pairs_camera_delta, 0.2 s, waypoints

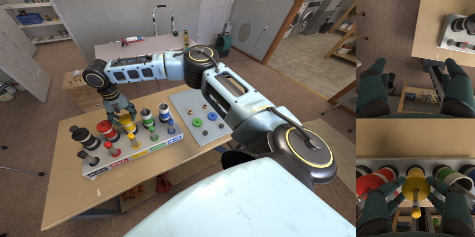R -240 -1 538, 1 62 79, 90 -35 26, 38, tips 19 -26 130, 19 28 131, -19 31 130, -19 -29 130. L -520 137 228, 0 62 79, 81 -46 36, 112, tips 19 66 131, 19 -66 131, -19 -66 131, -19 66 131. Base. Head -35 52. Camera 589, 0 -62 -79

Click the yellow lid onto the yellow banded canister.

R: position x=+0 y=+0 z=+0 grip=+4 thumb thumb_x=+0 thumb_y=-2 thumb_z=+0 index index_x=+0 index_y=+3 index_z=+0 middle middle_x=+0 middle_y=+3 middle_z=+0 ring ring_x=+0 ring_y=-3 ring_z=+0 | L: position x=+0 y=+0 z=+0 rotation rx=+0.0 ry=-0.1 rz=+0.0 | base forward=+0 left=+0 turn_left=+0.0
